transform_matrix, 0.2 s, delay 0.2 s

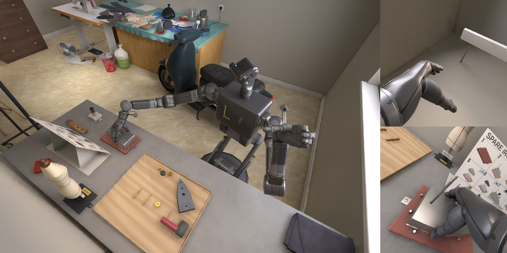R 594 -539 56, 6 10 -99, 98 19 8, 96, tips 15 -11 123, 21 105 124, 4 102 126, -12 100 122, -28 98 106. L 412 309 663, 84 -32 44, 0 -81 -59, 96, tips 15 12 123, 21 -106 124, 4 -106 125, -13 -107 122, -28 -104 102. Base. Camera 896 348 1088, -51 -44 -74, -68 73 3
right matrix: -0.201 0.977 0.065 0.594 0.976 0.194 0.100 -0.539 0.086 0.083 -0.993 0.056; gripper: 0.096; thumb: 0.015 -0.011 0.123; index: 0.021 0.105 0.124; middle: 0.004 0.102 0.126; ring: -0.012 0.100 0.122; little: -0.028 0.098 0.106
left matrix: -0.546 -0.002 0.838 0.412 -0.491 -0.810 -0.321 0.309 0.679 -0.587 0.441 0.663; gripper: 0.096; thumb: 0.015 0.012 0.123; index: 0.021 -0.106 0.124; middle: 0.004 -0.106 0.125; ring: -0.013 -0.107 0.122; little: -0.028 -0.104 0.102
base: 0.000 0.000 0.000

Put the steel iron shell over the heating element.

right matrix: -0.202 0.977 0.065 0.594 0.976 0.195 0.099 -0.539 0.084 0.083 -0.993 0.054; thumb: 0.015 -0.012 0.123; index: 0.021 0.106 0.123; middle: 0.004 0.104 0.126; ring: -0.013 0.101 0.122
left matrix: -0.546 -0.002 0.838 0.412 -0.490 -0.810 -0.321 0.309 0.680 -0.586 0.441 0.663
base: 0.000 0.000 -0.001
